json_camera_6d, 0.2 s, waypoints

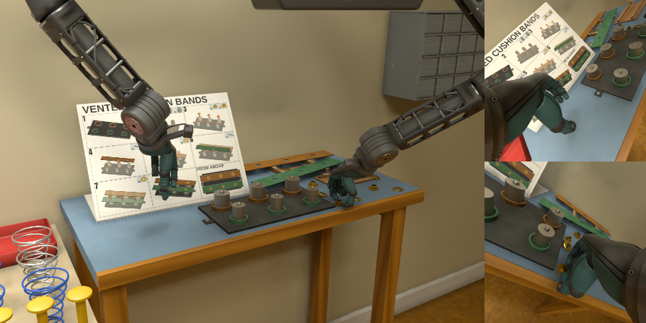R 262 114 1263, -3 94 35, -38 -33 86, 10, tips 17 29 106, 18 65 108, 6 44 74, -10 40 66. L -169 60 1073, 1 95 31, 0 31 -95, 51, tips 15 -14 125, 24 -80 125, 7 -80 125, -10 -40 66. Base. Camera 500, 0 -95 -31
{"right": {"position": [0.262, 0.114, 1.263], "rotation": [-0.924, 0.110, -0.368, -0.383, -0.329, 0.863], "gripper": 0.010, "thumb": [0.017, 0.029, 0.106], "index": [0.018, 0.065, 0.108], "middle": [0.006, 0.044, 0.074], "ring": [-0.010, 0.040, 0.066]}, "left": {"position": [-0.169, 0.060, 1.073], "rotation": [1.000, -0.008, -0.004, -0.002, 0.309, -0.951], "gripper": 0.051, "thumb": [0.015, -0.014, 0.125], "index": [0.024, -0.080, 0.125], "middle": [0.007, -0.080, 0.125], "ring": [-0.010, -0.040, 0.066]}, "base": [0.000, 0.000, 0.000]}

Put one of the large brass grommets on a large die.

{"right": {"position": [0.261, 0.118, 1.266], "rotation": [-0.924, 0.108, -0.367, -0.382, -0.329, 0.864], "gripper": 0.011, "thumb": [0.017, 0.028, 0.106], "index": [0.018, 0.065, 0.107], "middle": [0.006, 0.043, 0.073], "ring": [-0.010, 0.040, 0.065]}, "left": {"position": [-0.169, 0.060, 1.073], "rotation": [1.000, -0.013, 0.002, 0.006, 0.311, -0.950], "gripper": 0.052, "thumb": [0.015, -0.013, 0.125], "index": [0.024, -0.080, 0.125], "middle": [0.007, -0.080, 0.125], "ring": [-0.010, -0.040, 0.065]}, "base": [0.000, 0.000, 0.000]}
